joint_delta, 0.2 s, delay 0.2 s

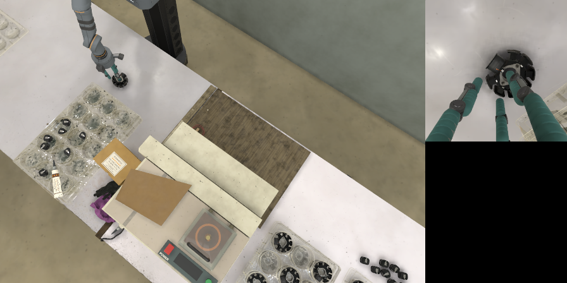R joints -31 7 46 114 -5 24 19, 508 226 34, 0 0 -100, 3 100 0, 51. Torso joints 765. Base. Camera 815 1140 1364, -24 -17 -96, -60 80 1

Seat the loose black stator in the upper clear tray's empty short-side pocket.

R497501500501491498511453
